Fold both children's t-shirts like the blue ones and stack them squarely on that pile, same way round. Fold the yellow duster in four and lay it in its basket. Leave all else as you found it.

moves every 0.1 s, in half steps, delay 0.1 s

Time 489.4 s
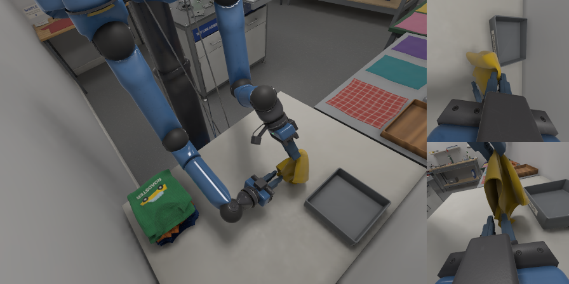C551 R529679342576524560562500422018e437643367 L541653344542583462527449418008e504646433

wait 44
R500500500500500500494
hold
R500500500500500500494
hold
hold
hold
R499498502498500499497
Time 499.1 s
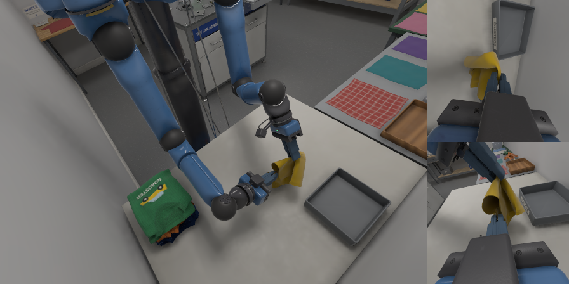C551 R524667336574536557561500421003e435644368 L540653343528583451536444425008e506647437

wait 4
R497502501
R498506499501500498500
R496512498
R496514498502500496500
R496518498
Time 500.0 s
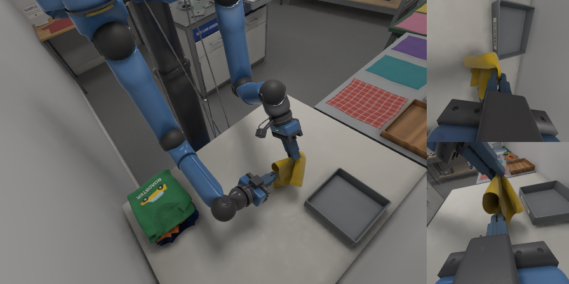C551 R523669336574535558561500421003e434644368 L540653343528583451536444425008e506647437

R496518498504498497500
R498518499504498497500
R498518499502500496500
R497518501502502496500
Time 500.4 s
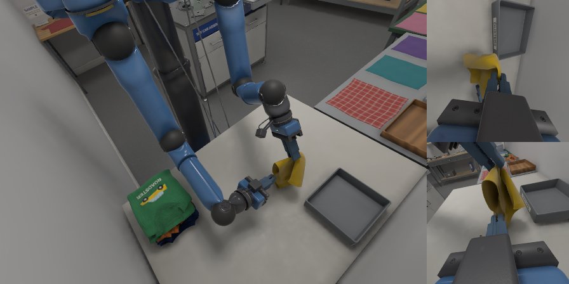C551 R523673336574532559562500422003e435643367 L540653343528583451536444425008e506647437

R497518501
R497518501501500498500
R498516499502500496500
R500512500
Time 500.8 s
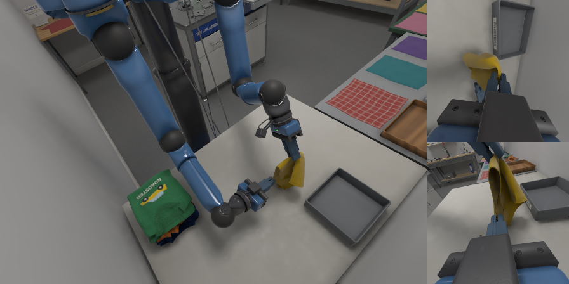C551 R522677336575529559562500421003e435643366 L540653343528583451536444425008e506647437

R500510500
hold
hold
hold
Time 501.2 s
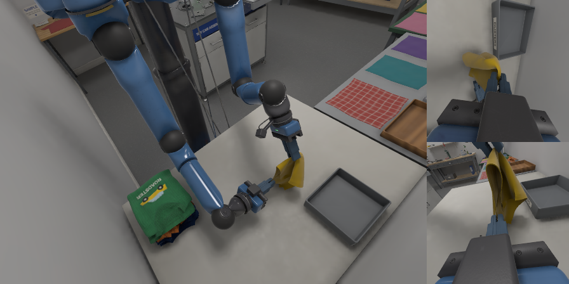C551 R522679336576528559562500421003e435643366 L540653343528583451536444425008e505647437

hold
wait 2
R501496503503498499500
R504492505
R506488505500500500500
